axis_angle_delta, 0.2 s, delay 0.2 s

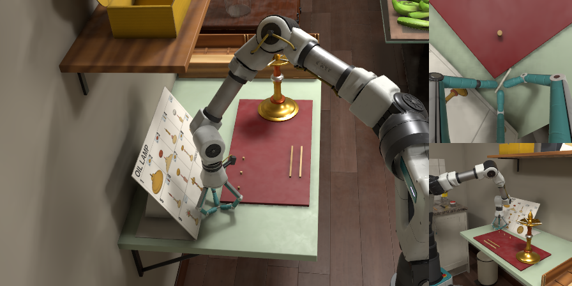R 509 -359 800, 0 1 -100, -22 98 1, 14, tips 0 -13 167, 12 7 167, -11 7 167. Base. Camera 421 855 2134, 5 -76 -65, -100 2 -10

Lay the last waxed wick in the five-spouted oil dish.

position: 0.0 0.0 -0.3; rotation: -0.23 -0.96 -0.16 0.1; gripper: 1.0; thumb: 0.0 0.2 0.1; index: -0.3 -0.2 0.0; middle: 0.3 -0.2 0.0
base: 0.0 0.0 0.0
